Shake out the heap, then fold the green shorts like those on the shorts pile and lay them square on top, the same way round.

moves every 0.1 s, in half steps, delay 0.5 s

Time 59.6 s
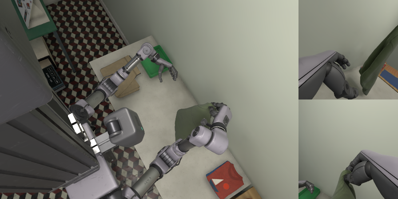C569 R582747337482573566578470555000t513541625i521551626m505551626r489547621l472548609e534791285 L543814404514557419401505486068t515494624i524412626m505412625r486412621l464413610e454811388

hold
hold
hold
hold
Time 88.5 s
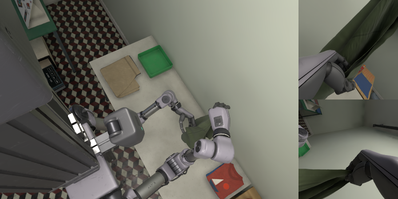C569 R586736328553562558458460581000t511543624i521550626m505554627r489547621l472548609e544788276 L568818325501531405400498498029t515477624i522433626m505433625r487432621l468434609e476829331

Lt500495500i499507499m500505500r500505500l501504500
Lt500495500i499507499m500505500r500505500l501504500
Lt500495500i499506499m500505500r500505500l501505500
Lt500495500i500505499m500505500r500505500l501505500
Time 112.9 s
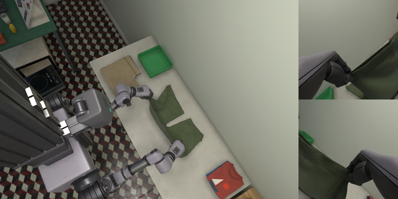C569 R556858314524591535565459564000t510543623i521550626m505554627r489547621l472548609e457844256 L515858389542591502411542480000t515462625i521449626m505449627r489453622l472452609e414844335

R441564467495498504500 L441564467
R450554471495500504500 L450554471499502506500
R453552473495500504500 L452552475
R455550474496500503500 L454550476500500504500
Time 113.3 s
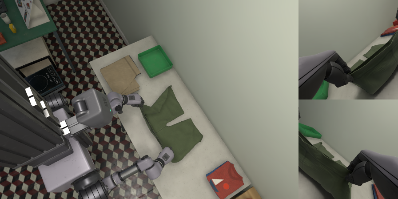C569 R542874306521593532566463566000t510543623i521550626m505554627r489547621l472548609e441845249 L501874382538593501409537480000t515462625i521449626m505449627r489453622l472452609e399844327

R453550473496500503500 L452552475499500506500
R453548473496500503500 L453548473
R455540474496500503500 L452540475498500504500
R455534474 L454534476498500504500
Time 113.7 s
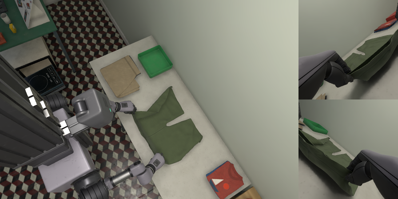C569 R529888299518594528566467567000t510543623i521550626m505554628r489547621l472548609e430843242 L488888374534594500408533480000t515462625i521449626m505449627r489453622l472452609e387842320

R455530474498500504500 L455530474
R457528475 L457528475499502502500
R473516483 L472516485
R489504494
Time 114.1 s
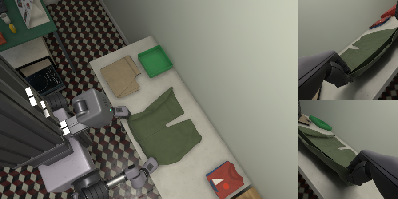C569 R519898293516595526567470568000t510543623i521550626m505554628r489547621l472548609e423840238 L478899369531595500407530480000t515462625i521449626m505450627r489453622l472452609e379840317

L502500501
hold
hold
hold
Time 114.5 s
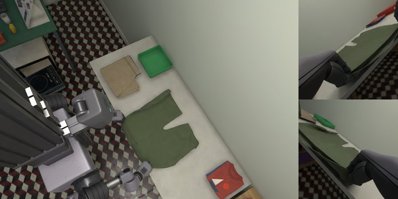C569 R509905288514596525568472568000t510543623i521550626m505554628r489547621l472548609e416837234 L468905363529596499406528480000t515462625i521449626m505450627r489453622l472452609e372837314

hold
hold
B498500500
B490499500
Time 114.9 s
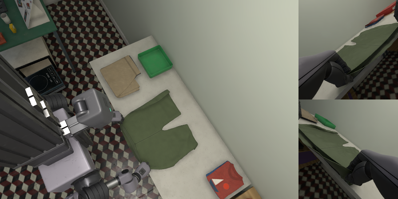C569 R508906287514596525567472568000t510543623i521550626m505554628r489547621l472548609e415837233 L467906363529596498406528480000t515462625i521449626m505450627r489453622l472452609e371837314

B478499500
R496502495 B464500500
B452500500
L494500499 B444499500
B438499500
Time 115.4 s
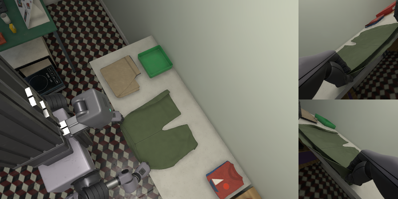C569 R508906287514596525567472568000t510543623i521550626m505554628r489547621l472548609e415837233 L467906363529596498406528480000t515462625i521449626m505450627r489453622l472452609e371837314

B435499499
B438499499
B443500500
B450500500
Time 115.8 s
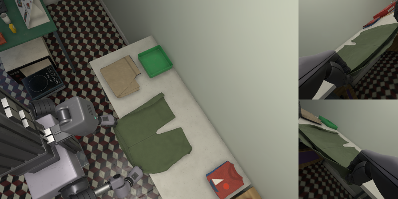C569 R494906279514596525567472568000t510544623i521550626m505554628r489547621l472548609e404837226 L452906355529596498406528480000t515462625i521449626m505450627r489453622l472452609e360837307

B459500500
B470499500
B484499500
hold
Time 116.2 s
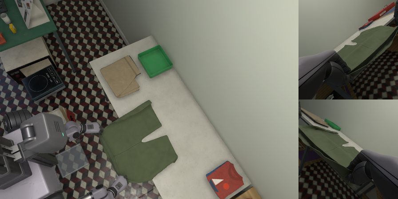C569 R470906265514596524568473568000t510543623i521550626m505554628r489547621l472548609e380837213 L429906341529596498406528480000t515462625i521449626m505450627r489453622l472452609e336837294

hold
hold
hold
hold
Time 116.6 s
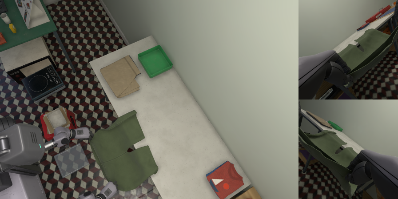C569 R456906257514596525568473568000t510543623i521550626m505554628r489547621l472548609e364837204 L414906333529596498406528480000t515462625i521449626m505450627r489453622l472452609e320837285

hold
hold
hold
hold
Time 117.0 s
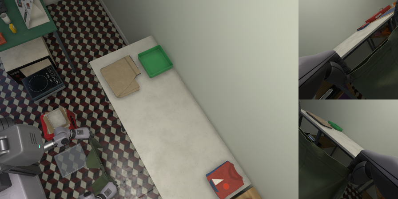C569 R456906258514596525568472568000t510543623i521550626m505554628r489547621l472548609e364837203 L415906333529596498406528480000t515462625i521449626m505449627r489453622l472452609e320837284

hold
hold
L500500500
hold
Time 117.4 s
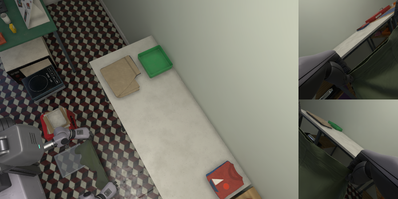C569 R456906258514596525568472568000t510543623i521550626m505554628r489547621l472548609e364837203 L415906333529596498406528480000t515462625i521449626m505449627r489453622l472452609e320837284

hold
hold
hold
hold
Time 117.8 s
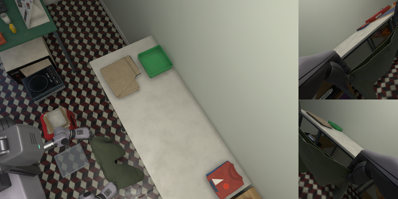C569 R456906258514596525568472568000t510544623i521550626m505554628r489547621l472548609e364837203 L415906333529596498406528480000t515462625i521449626m505449627r489453622l472452609e320837284

hold
hold
hold
hold
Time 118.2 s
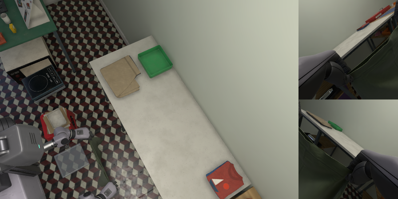C569 R456906258514596525568472568000t510543623i521550626m505554628r489547621l472548609e364837203 L415906333529596498406528480000t515462625i521449626m505449627r489453622l472452609e320837284

hold
hold
hold
hold
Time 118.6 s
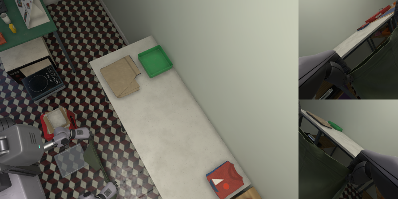C569 R456906258514596525568472568000t510543623i521550626m505554628r489547621l472548609e364837203 L415906333529596498406528480000t515462625i521449626m505449627r489453622l472452609e320837284

hold
hold
hold
hold
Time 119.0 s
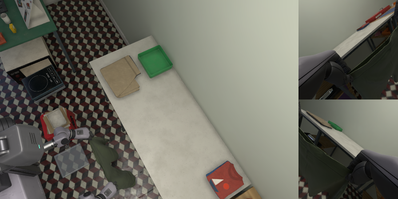C569 R456906258514596525568472568000t510544623i521550626m505554628r489547621l472548609e364837203 L415906333529596498406528480000t515462625i521449626m505449627r489453622l472452609e320837284

hold
hold
hold
hold
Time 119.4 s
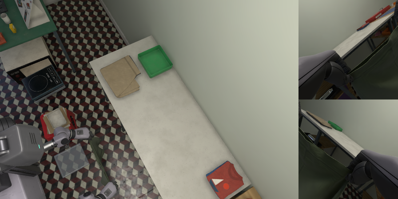C569 R456906258514596525568472568000t510543623i521550626m505554628r489547621l472548609e364837203 L415906333529596498406528480000t515462625i521449626m505449627r489453622l472452609e320837284

hold
hold
hold
hold
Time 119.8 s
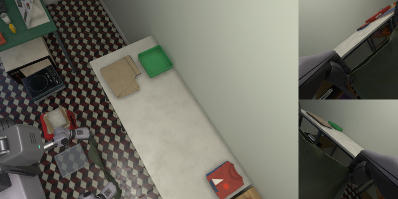C569 R456906258514596525568472568000t510543623i521550626m505554628r489547621l472548609e364837203 L415906333529596498406528480000t515462625i521449626m505449627r489453622l472452609e320837284

hold
hold
hold
hold
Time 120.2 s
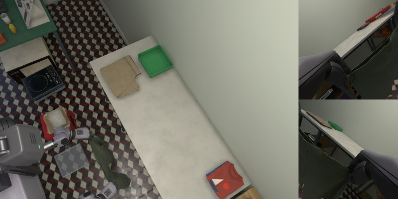C569 R456906258514596525568472568000t510543623i521550626m505554628r489547621l472548609e364837203 L415906333529596498406528480000t515462625i521449626m505449627r489453622l472452609e320837284

hold
hold
hold
hold
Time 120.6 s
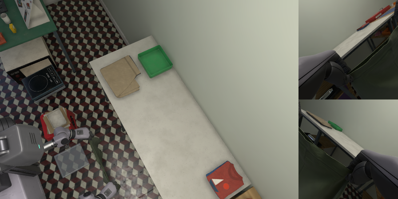C569 R456906258514596525568472568000t510543623i521550626m505554628r489547621l472548609e364837203 L415906333529596498406528480000t515462625i521449626m505449627r489453622l472452609e320837284

hold
hold
hold
hold
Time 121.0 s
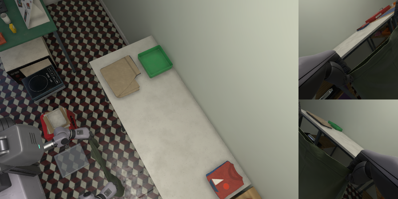C569 R456906258514596525568472568000t510543623i521550626m505554628r489547621l472548609e364837203 L415906333529596498406528480000t515462625i521449626m505449627r489453622l472452609e320837284

hold
hold
hold
hold
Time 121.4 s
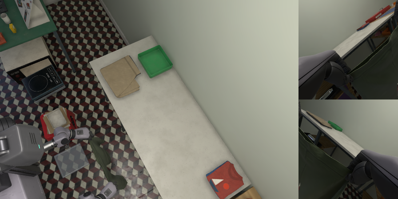C569 R456906258514596525568472568000t510543623i521550626m505554628r489547621l472548609e364837203 L415906333529596498406528480000t515462625i521449626m505449627r489453622l472452609e320837284

hold
hold
hold
hold
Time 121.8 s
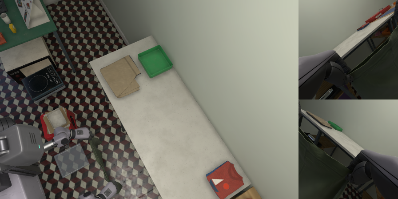C569 R456906258514596525568472568000t510543623i521550626m505554628r489547621l472548609e364837203 L415906333529596498406528480000t515462625i521449626m505449627r489453622l472452609e320837284

hold
hold
hold
hold
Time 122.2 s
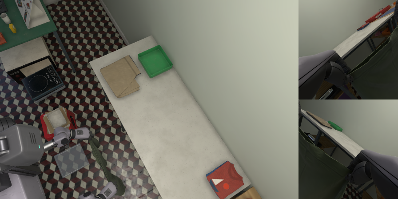C569 R456906258514596525568472568000t510543623i521550626m505554628r489547621l472548609e364837203 L415906333529596498406528480000t515462625i521449626m505449627r489453622l472452609e320837284

hold
hold
hold
hold
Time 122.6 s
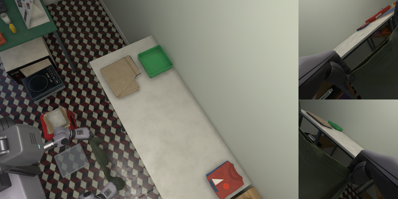C569 R456906258514596525568472568000t510543623i521550626m505554628r489547621l472548609e364837203 L415906333529596498406528480000t515462625i521449626m505449627r489453622l472452609e320837284

hold
hold
hold
hold
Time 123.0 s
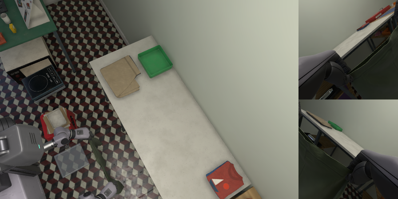C569 R456906258514596525568472568000t510543623i521550626m505554628r489547621l472548609e364837203 L415906333529596498406528480000t515462625i521449626m505449627r489453622l472452609e320837284

hold
hold
hold
hold
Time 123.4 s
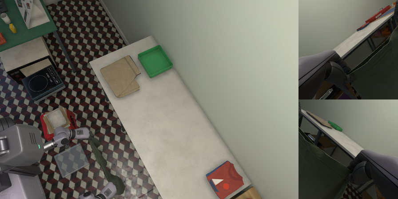C569 R456906258514596525568472568000t510543623i521550626m505554628r489547621l472548609e364837203 L415906333529596498406528480000t515462625i521449626m505449627r489453622l472452609e320837284

hold
hold
R522498514496502503500 L522498514500498504500
R545496526495502504500 L545496526499498506500
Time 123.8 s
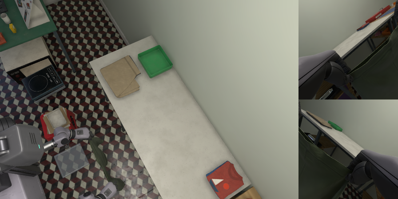C569 R456906258514596525568472568000t510543623i521550626m505554628r489547621l472548609e364837203 L415906333529596498406528480000t515462625i521449626m505449627r489453622l472452609e320837284

R562494537495502504500 L560494536499498506500
R559496533493502505500 L558496535498496508500
R553496532493504505500 L553496532499496511500
R556496531493504505500 L556496531500496509500
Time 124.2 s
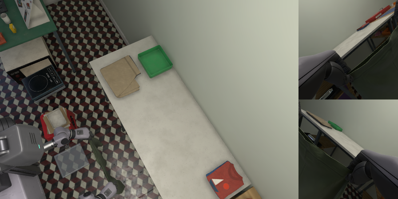C569 R456906258514596524568473568000t510543623i521550626m505554628r489547621l472548609e364837203 L415906333528596498406527480000t515462625i521449626m505449627r489453622l472452609e320837284

R558496532495504506500 L558496532498498508500
R556496531495502506500 L556496531498498508500
R555496533493502505500 L555494533500496509500
R555496533493502505500 L555496533500496509500
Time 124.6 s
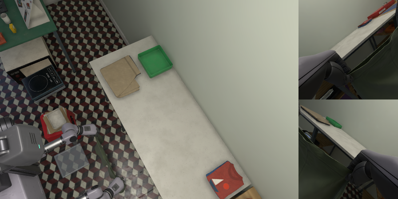C569 R468905264511597520570479568000t510544623i521550626m505554628r489547621l472548609e373841211 L427906340523597498405522477000t514462625i521449626m505449627r489453622l472452609e330841288

R558496532493504505500 L557496534500498509500
R556496531493504505500 L555496533498498508500
R555496533495504506500 L554496531498496508500
R555496533495502504500 L554496531501496507500
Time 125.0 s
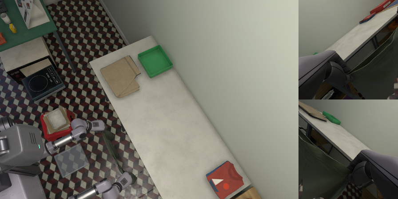C569 R480905271507599516572484568000t510544623i521550626m505554628r489547621l472548609e385844219 L438905346517599497404516475000t514462625i521449626m505449627r489453622l472452609e343844294

R556496531494502503500 L556496531501498507500
R554496531493502505500 L556496531498498508500
R554498531494504508500 L553498532497496510500
R552502530494504508500 L550502530496496512500
